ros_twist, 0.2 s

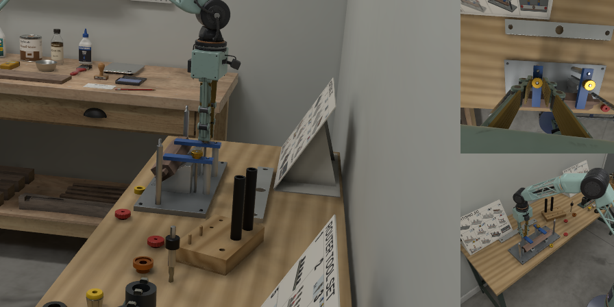R 882 -27 1000, 0 0 -100, -47 -88 0, 30. Camera 386 -1909 1558, 28 91 -30, 96 -27 6

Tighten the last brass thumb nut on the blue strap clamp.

twist: {linear: {x: 0.000, y: -0.002, z: -0.001}, angular: {x: 0.00, y: 0.00, z: -1.53}}
gripper: {position: 0.001}
